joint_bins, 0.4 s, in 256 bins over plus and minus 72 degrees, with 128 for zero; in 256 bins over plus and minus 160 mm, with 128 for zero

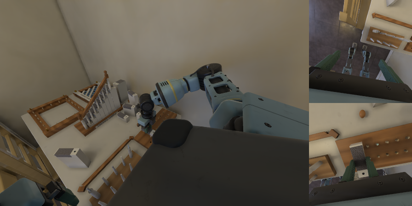R joints 120 73 -120 116 81 -68 44, 400 -389 87, 0 0 -100, 0 -100 0, 30. L joints 114 20 -72 125 -79 104 -72, 320 47 302, 0 0 -100, 2 -100 0, 110. Torso joints 434. Base. Head -57 38. Camera 146 -72 607, 43 -66 -62, -84 -55 0

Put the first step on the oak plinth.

126 129 127 128 126 130 129 0 128 128 128 128 128 128 128 255 128 128 128 128 128 128
